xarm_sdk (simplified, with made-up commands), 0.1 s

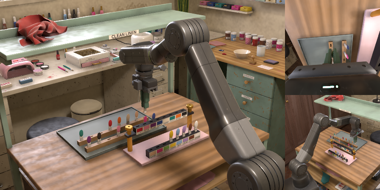R 699 83 89, 0 1 -100, -96 -29 0, 5. Base. Camera -573 523 706, 87 -29 -39, -33 -94 -3
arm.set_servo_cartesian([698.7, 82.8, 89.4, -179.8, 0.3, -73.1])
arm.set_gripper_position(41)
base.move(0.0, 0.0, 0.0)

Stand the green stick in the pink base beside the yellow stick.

arm.set_servo_cartesian([670.5, 76.8, 115.2, -179.9, 0.3, -73.1])
arm.set_gripper_position(2)
base.move(-0.1, 0.0, 0.0)
